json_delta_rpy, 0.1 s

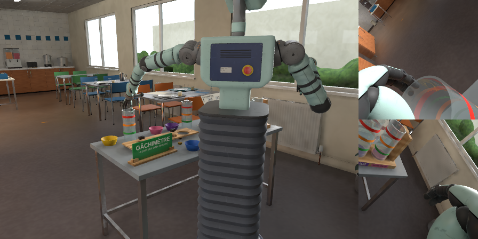R 407 -339 372, 0 1 -100, 100 0 0, 81, tips 13 -23 96, 18 102 96, 3 102 98. L 319 782 212, 1 1 -100, -54 -84 -1, 81, tips 14 14 102, 18 -83 104, 3 -83 105. Base. Camera -1325 -125 621, 92 29 -25, 30 -95 -1

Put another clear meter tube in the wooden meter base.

{"left": {"position": {"x": -0.1, "y": -0.3, "z": 0.3}, "grip": 0.85, "thumb": {"thumb_x": -1.5, "thumb_y": -1.2, "thumb_z": -0.1}}}
